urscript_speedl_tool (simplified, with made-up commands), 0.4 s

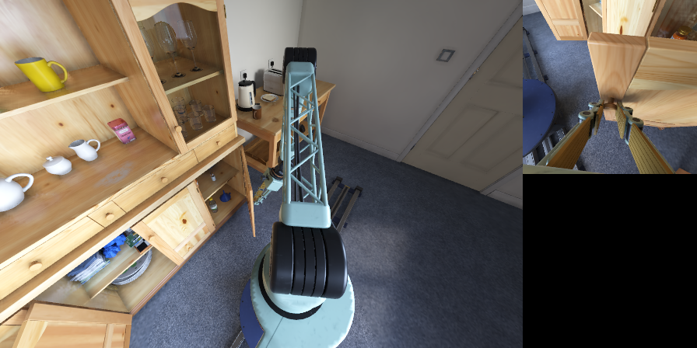R -31 981 651, -49 86 -15, -21 5 98, 30. Camera 1585, 0 74 67, 100 0 0

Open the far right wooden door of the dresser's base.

speedl(in_tool([-0.187, 0.039, -0.111, 0.32, 0.01, -0.39]), a=5)
rq_move(255)
